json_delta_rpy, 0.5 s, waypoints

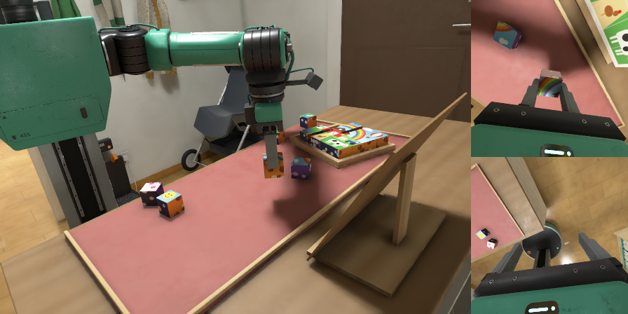R 514 -199 330, 0 0 -100, 0 -100 0, 110. L 572 387 113, 0 1 -100, 85 -52 0, 39. Base. Camera 1077 73 385, -83 38 -41, 46 88 -11

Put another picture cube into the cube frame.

{"right": {"position": {"x": 0.0, "y": 0.5, "z": 0.0}, "rotation": {"roll": 0.0, "pitch": -0.1, "yaw": 0.0}}, "left": {"position": {"x": -102.0, "y": 176.2, "z": 0.3}, "rotation": {"roll": -0.1, "pitch": 0.4, "yaw": 13.8}, "grip": 0.32}}
